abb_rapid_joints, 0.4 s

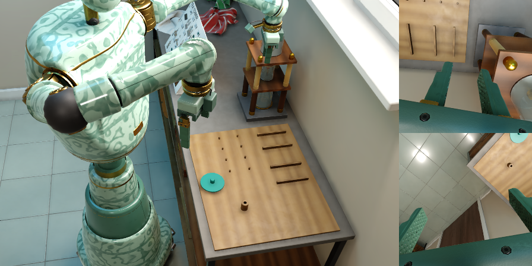R joints 132 35 -106 93 -99 119 -165, 429 -180 577, 1 -1 -100, 0 100 -1, 110. L joints 100 72 -95 91 129 -112 81, 437 468 387, 0 1 -100, -43 90 1, 35. Torso joints 489. Base. Camera 726 -887 1314, -27 66 -70, 92 40 3
T_ROB_R: MoveAbsJ [131.8,35.3,-106.0,93.4,-98.5,118.9,-165.0], vmax, fine, tool0;
T_ROB_R: g_MoveTo 110.0;
T_ROB_L: MoveAbsJ [99.9,72.2,-95.5,90.8,128.8,-112.5,81.0], vmax, fine, tool0;
T_ROB_L: g_MoveTo 35.0;
Set_torso [488.6];
Set_base [0.0,0.0,0.0];

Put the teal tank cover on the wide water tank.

T_ROB_R: MoveAbsJ [131.9,35.2,-106.0,93.3,-98.5,118.9,-165.2], vmax, fine, tool0;
T_ROB_L: MoveAbsJ [93.2,66.8,-99.5,100.2,118.5,-97.8,77.7], vmax, fine, tool0;
T_ROB_L: g_MoveTo 39.0;
